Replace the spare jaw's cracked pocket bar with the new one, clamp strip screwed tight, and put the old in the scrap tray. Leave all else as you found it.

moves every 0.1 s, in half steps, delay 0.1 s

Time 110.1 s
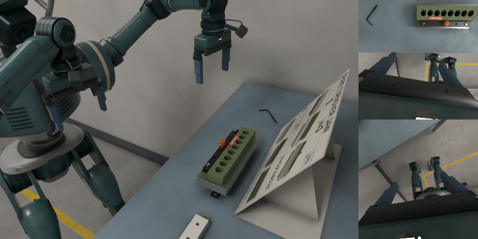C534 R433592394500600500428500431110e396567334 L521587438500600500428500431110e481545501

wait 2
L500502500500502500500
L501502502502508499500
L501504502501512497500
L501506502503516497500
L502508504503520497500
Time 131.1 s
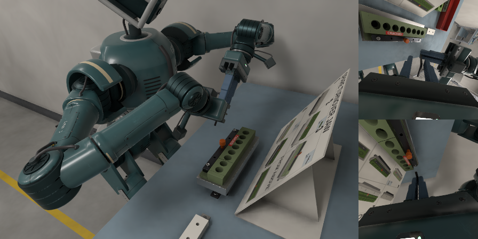C534 R522604405540571558417500556005e437586335 L526595412461571442461430441030e576581509

hold
hold
hold
hold
E488502
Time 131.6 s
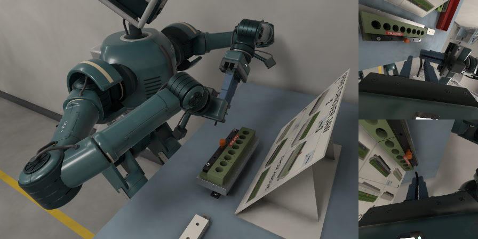C534 R522604405540571558417500556005e438586335 L526595412461571441461430441030e576581509

E462505
E429510
E401514
E388516
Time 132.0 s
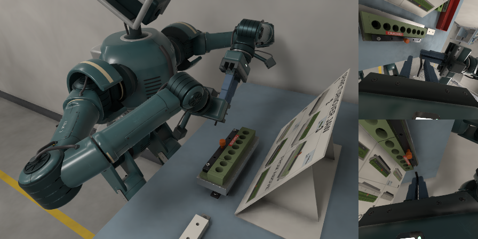C534 R522604405540571558417500556005e438586335 L526595412461571441461430441030e576581509

E395515
E420511
hold
hold
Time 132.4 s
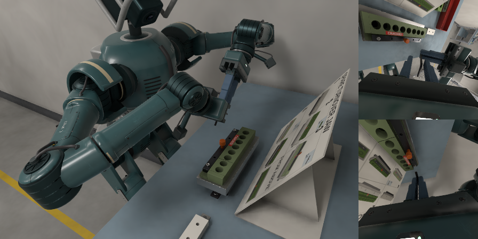C534 R522604405540571558417500556005e438586335 L526595412461571441461430441030e576581509

hold
hold
hold
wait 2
L495506490
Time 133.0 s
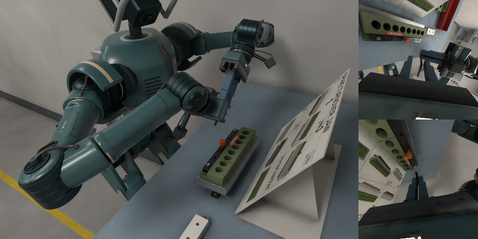C534 R522604405540571558417500556005e438586335 L526595412461571441461430441030e576581509

L487512481
L485514477
L487512481
L493506489
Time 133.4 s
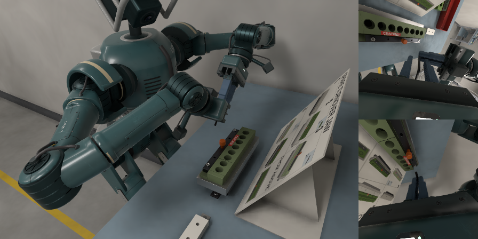C534 R522604405540571558417500556005e438586335 L523598408461571442461430441030e576581505

hold
L500500500
L500500500500500500470
hold
hold
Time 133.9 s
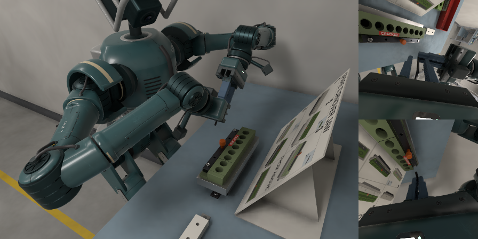C534 R522604405540571558417500556005e438586335 L523598407461571442461430441025e576581504

hold
hold
hold
R500500500500500500519
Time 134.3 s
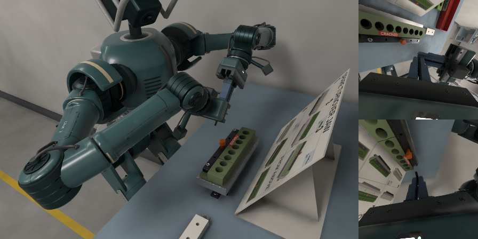C534 R522604405540571558417500556005e437586335 L523598407461571441461429441005e576581504

hold
hold
hold
hold
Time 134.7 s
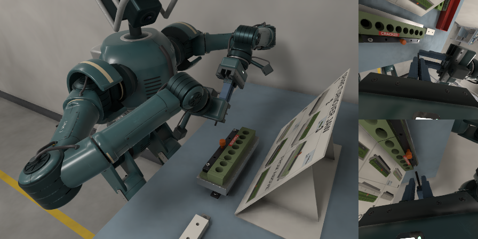C534 R522604405540571559417500556024e437586335 L523598407461571442461430441005e576581504

hold
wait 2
R489482485
R477462468
R466444450
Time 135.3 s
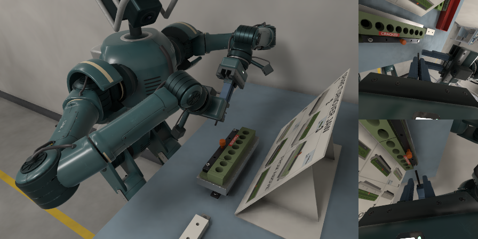C534 R518599401540571558417500556024e434585335 L523598407461571442461430441005e576581504

R455440438496496499514 L498500499501502498500
R443462431480480493500 L495504488508506488500
R434490423461460488500 L488508471512514476500
R428518418448444484500 L482512456520522467500
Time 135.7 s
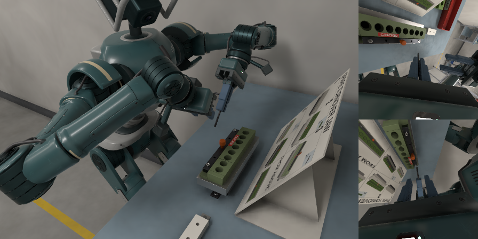C534 R506592385534579551408516537038e423583336 L521599403465579449448439440005e575578497

R425538418442434485500 L480514449526528460500
R422546418441426489500 L478514445531532458500
R419546416444422495500 L477514444532532459500
R422544416448420500500 L477512447532534462500
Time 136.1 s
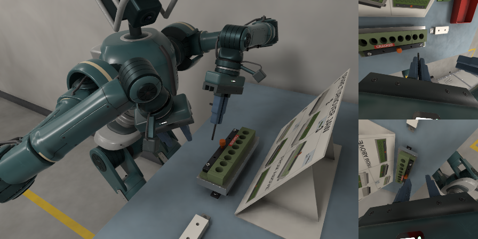C534 R489602367519594529407527475038e413584338 L516603391483596477421473445005e564567471

R422542416452418504500 L479510448534536466500
R425540421457422508500 L481510455530530473500
R433536427464428511500 L486512464522524480500
R447526445473442514500 L493520481513514488500
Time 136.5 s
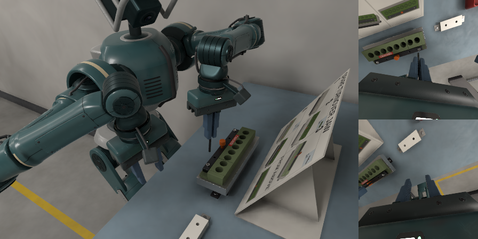C534 R474610351504600506435507424038e403584342 L512605382499600499408499461005e546562451

R464518462481462510500 L498526493
R483510480490480505500 L501520498
hold
R500500500499500502500
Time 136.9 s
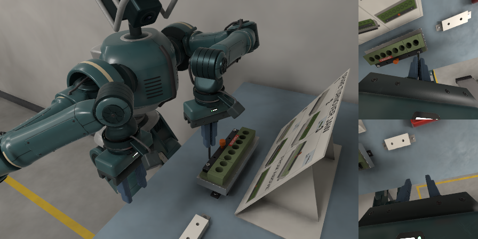C534 R471611347500600500446501416038e400584344 L512609382500600500408500461005e544563449

hold
L500500500
L500502500500504500500
L497512503500528500500
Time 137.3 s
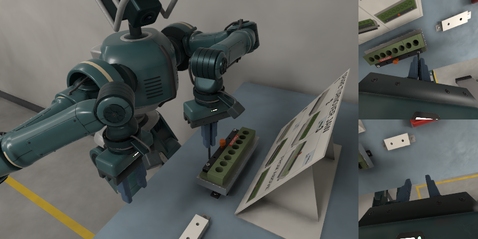C534 R471611347500600500445500416038e400584343 L512609382500600500407500464005e544563449

L496522505500554500500
L495524506500562503500
L496520505500556503500
L497512503500536500500
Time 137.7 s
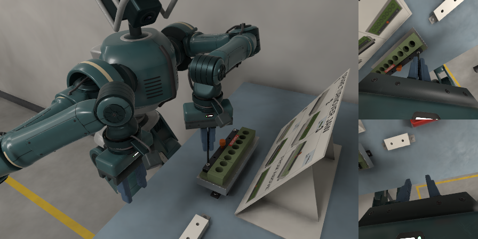C534 R471611347500600500445500416038e400584343 L511614383500600500400500503005e546567449

hold
hold
hold
L502502501
L503504503
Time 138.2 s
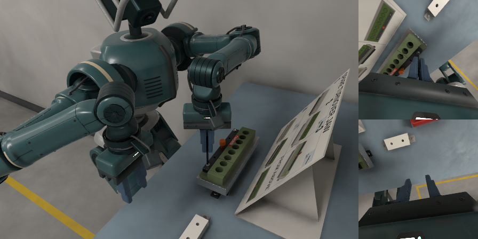C534 R471611347500600500445500416038e400584343 L511614383500600500400500508005e546568449

L502508501
L500510500500492500500
L500508500500454500500
L500504500500410500500e499484504
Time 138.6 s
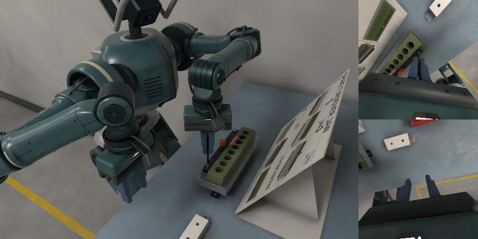C534 R471611347500600500445500416038e400584343 L512616383500600500401500484005e547568449

L502502501501392498500
L502502501500388497500
L502502501500386497500
R500500500 L502502501501386498500
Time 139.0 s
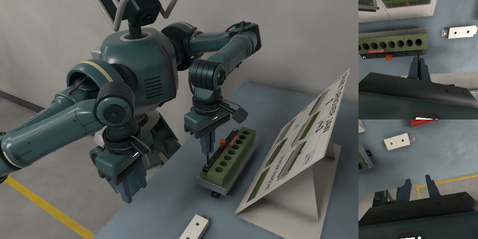C534 R471611347500600500445500416038e400584343 L511616383500600499437499422005e546564450

L502502501503386497500
L502502501503386497500
L503502503501388496500
L503502503500388497500
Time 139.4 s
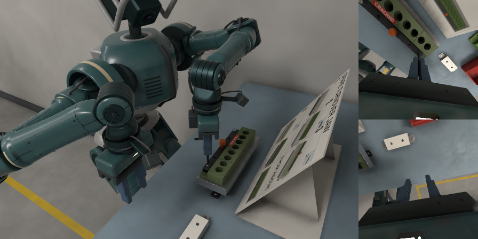C534 R470611347500600500445500416038e400584343 L511616383499600499517499402005e545561451

L503502503501386498500
L503502503503386497500e487476502
L502502504503386497500
L502502504503388497500
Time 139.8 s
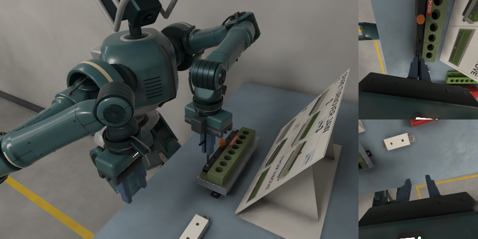C534 R470611347500600500445500416038e400584343 L511616383499600499591500458005e544557452

L502502504503388497500
L502502504503388497500
L502502504503386497500
L502502504504386498500
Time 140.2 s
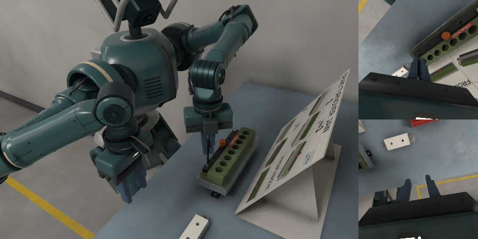C534 R471611347500600500445500416038e400584343 L511616383500600499595501530005e541552452

L500502503504388498500e477472502
L500500503503396497500
L500494503503434497500
L500488503501484498500
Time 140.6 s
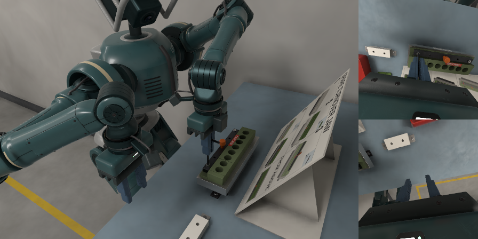C534 R471611347500600500445500416038e400584343 L511615383500600499553501585005e537547453

L500488503502544501500
L500494503502590501500
L500500500502608501500
L498500499499612502500
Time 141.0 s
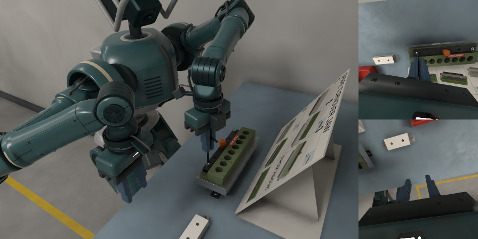C534 R471611347500600500445500416038e400584343 L512614383500600501589500545005e540550452

L500500500499612502500
L500500500500614503500
L501500498500612503500
L501500498500614503500e508518496
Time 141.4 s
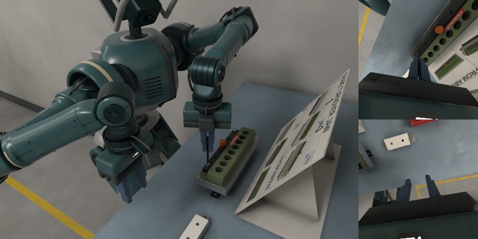C534 R471611347500600500445500416038e400584343 L512614383500600500593500463005e543556452

L500500500500612500500
L497500500500614500500
L500500500500612503500
L500500500500612503500
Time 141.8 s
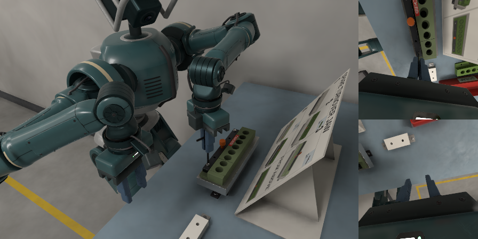C534 R471611347500600500445500416038e400584343 L512614383500600500534500406005e545560451

L500500500500614503500
L500500500502612501500
L500500500502612501500
L500500500500614500500
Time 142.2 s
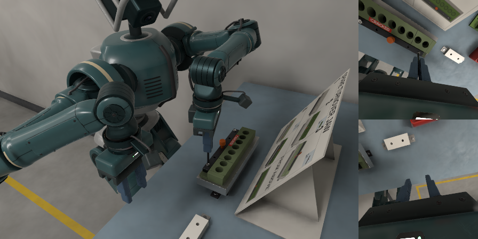C534 R471611347500600500445500416038e400584343 L512614383500600500452500412005e546564450

L498500499499614502500
L500500500500612503500
L500500500502612501500e500506497
L500500500500604500500
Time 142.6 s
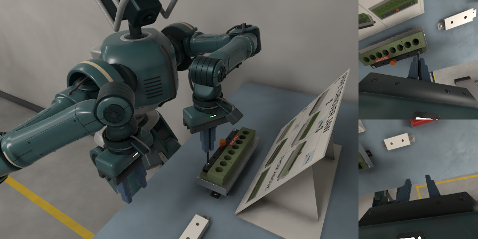C534 R471611347500600500445500416038e400584343 L512614383500600500402500478005e546567450

L500500500500566500500
L500500500500524500500
L500500500
hold
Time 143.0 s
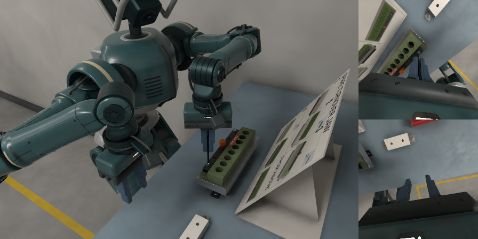C534 R471611347500600500445500416038e400584343 L512614383500600500400500508005e546567449

hold
L498502499
L497504497
L498508499
L500512500500492500500
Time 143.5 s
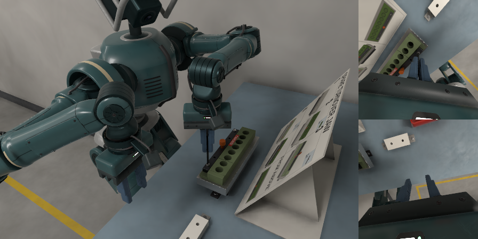C534 R471611347500600500445500416038e400584343 L511614383500600500400500508005e546568449

L500508500500454500500
L500504500500412500500
L499502502500390500500
L499502502500388500500
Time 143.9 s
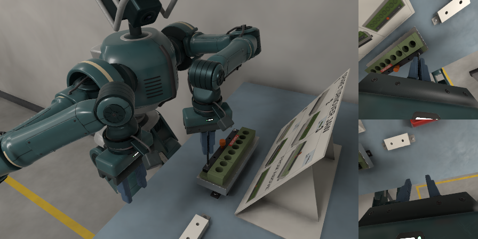C534 R471611347500600500445500416038e400584343 L511616383500600500407500464005e546567449

L499502502501388498500
L499502502501386498500
L499502502501388498500
L499502502500388500500e495480503
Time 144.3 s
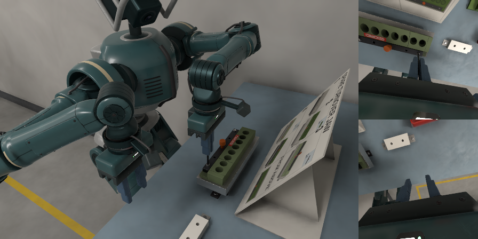C534 R471611347500600500445500416038e400584343 L511616383500600500476500403005e546564450

L499502502500388500500
L499502502501386498500
L499502502501388498500
L499502502501388498500
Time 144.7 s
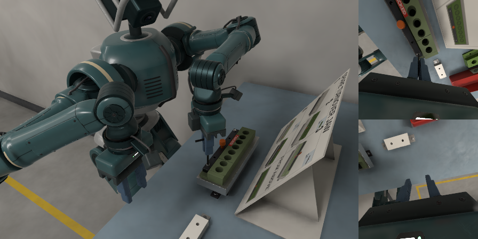C534 R471611347500600500445500416038e400584343 L511616383500600500557500418005e544559451

L499502502501388498500
L499502502501388498500
L499502502501386498500
L499502502501386498500e486474504
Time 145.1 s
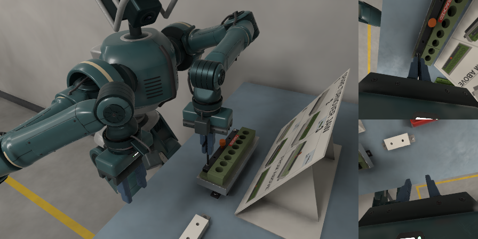C534 R471611347500600500445500416038e400584343 L511615383500600500599500488005e542556451

L499502502501388498500
L499502502501388498500
L500502503501388498500
L499500502501396498500
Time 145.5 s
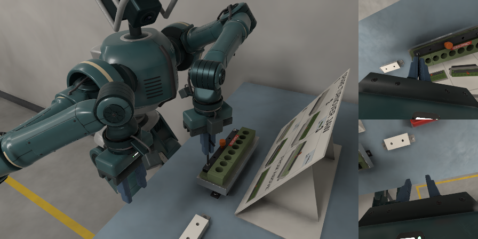C534 R471611347500600500445500416038e400584343 L511615383500600499575501567005e539550452

L499494502501434498500
L499486502501484498500
L499488502502544501500
L500494500500590503500
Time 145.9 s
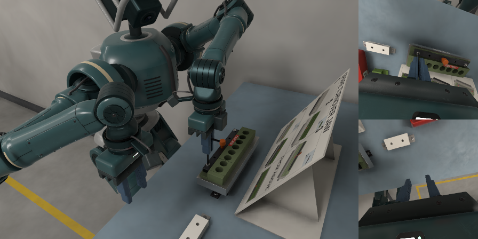C534 R470611347500600500445500416038e400584343 L511614383500600500564500577005e538549452

L501500498500610503500
L501500498499612502500
L500500500499612502500
L500500500499614502500e510516498
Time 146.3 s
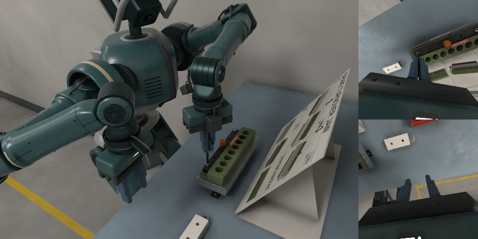C534 R471611347500600500445500416038e400584343 L511614383500600500599500515005e542554452

L500500500502612501500
L500498500502612501500
L500500500500614503500
L500500500500614503500
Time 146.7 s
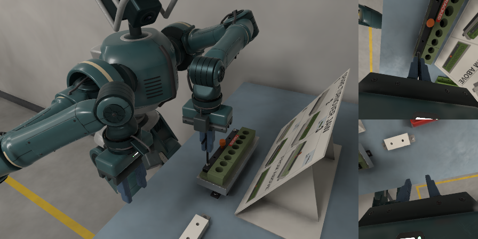C534 R471611347500600500445500416038e400584343 L511613383500600500576500435005e544558451

L500500500499612502500
L500500500499612502500
L500500500502614501500
L498500499502614501500
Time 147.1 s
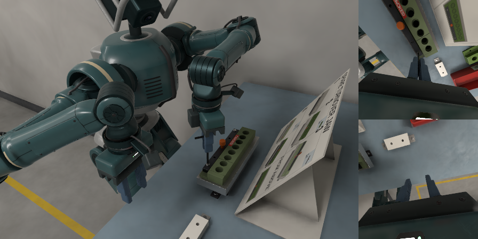C534 R471611347500600500445500416038e400584343 L511613383500600500503500400005e545562450

L498502499502612501500
L500500500500612503500
L502500501500612503500
L500500500499614502500e503506500
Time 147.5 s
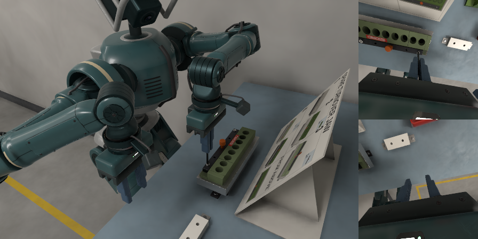C534 R471611347500600500445500416038e400584343 L511614383500600500427500432005e546566449

L500500500500614500500
L500500500500606500500
L500500500502564501500
L500500500500524500500
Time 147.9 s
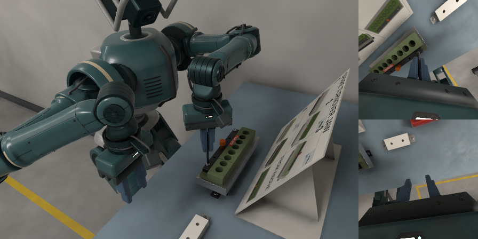C534 R471611347500600500445500416038e400584343 L511614383500600500400500504005e546568449

L500500500500504500500
L500500500
L500502500
L500508500
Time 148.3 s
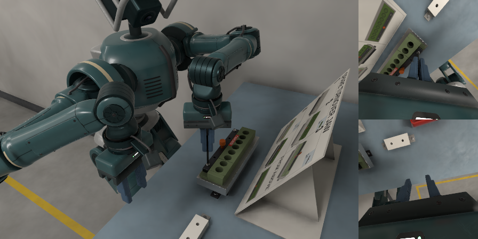C534 R471611347500600500445500416038e400584343 L511614383500600500400500508005e546568449

L500514500500492500500
L500510500500452500500
L500504500500410500500
L500500500500392497500
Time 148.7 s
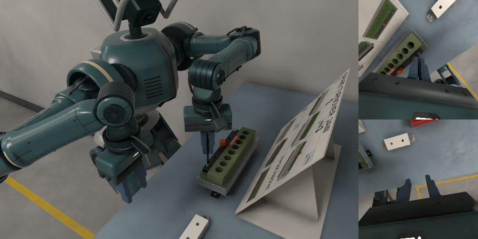C534 R471611347500600500445500416038e400584343 L512615383500600500401500483005e546568449

L500500500500388497500
L500500500498388499500
L500500500500386500500
L500500500500386500500
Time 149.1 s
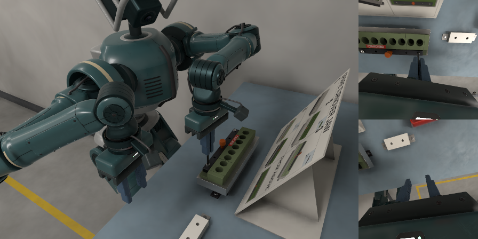C534 R471611347500600500445500416038e400584343 L511615383500600500447500415005e546565450

L499500502500388497500e495478503
L499500502500388497500
L500500500501388498500
L500500500501386498500
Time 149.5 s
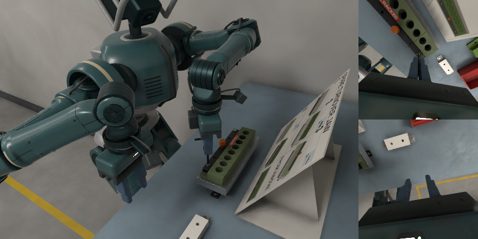C534 R471611347500600500445500416038e400584343 L511615383500600500528500404005e545561450

L499500502500388497500
L499500502500388497500
L500500500500388500500
L502500501500388500500e489476504
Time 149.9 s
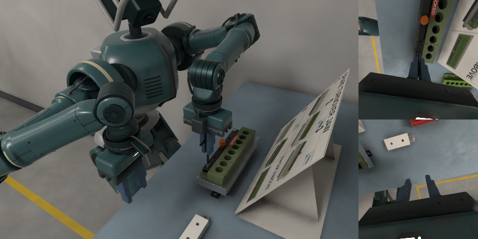C534 R471611347500600500445500416038e400584343 L511615383500600500590500457005e543557451

L499500502500386497500
L499500502501386496500
L500500500501388498500
L502500501500388500500
